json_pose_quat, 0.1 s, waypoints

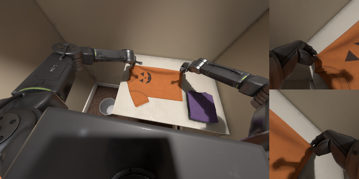R 618 -279 70, 0 0 -100, 100 1 0, 0, tips 14 36 103, 19 50 106, 3 48 105, -11 41 103, -24 43 92. L 618 106 72, 0 0 -100, -100 0 0, 0, tips 15 -39 102, 19 -49 106, 4 -47 104, -10 -42 102, -23 -44 92. Base. Camera 117 10 639, 44 8 -89, 17 -99 0
{"right": {"position": [0.618, -0.279, 0.070], "rotation": [0.000, -0.703, -0.711, -0.002], "gripper": 0.000, "thumb": [0.014, 0.036, 0.103], "index": [0.019, 0.050, 0.106], "middle": [0.003, 0.048, 0.105], "ring": [-0.011, 0.041, 0.103], "little": [-0.024, 0.043, 0.092]}, "left": {"position": [0.618, 0.106, 0.072], "rotation": [0.001, 0.708, -0.706, 0.000], "gripper": 0.000, "thumb": [0.015, -0.039, 0.102], "index": [0.019, -0.049, 0.106], "middle": [0.004, -0.047, 0.104], "ring": [-0.010, -0.042, 0.102], "little": [-0.023, -0.044, 0.092]}, "base": [0.000, 0.000, 0.000]}

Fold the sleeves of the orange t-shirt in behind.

{"right": {"position": [0.638, -0.279, 0.054], "rotation": [0.000, -0.707, -0.707, 0.001], "thumb": [0.018, 0.067, 0.083], "index": [0.016, 0.027, 0.095], "middle": [0.004, 0.038, 0.100], "little": [-0.023, 0.044, 0.092]}, "left": {"position": [0.638, 0.106, 0.054], "rotation": [0.000, 0.707, -0.707, -0.001], "thumb": [0.018, -0.067, 0.083], "index": [0.016, -0.029, 0.096], "middle": [0.004, -0.038, 0.100], "ring": [-0.010, -0.043, 0.102]}}
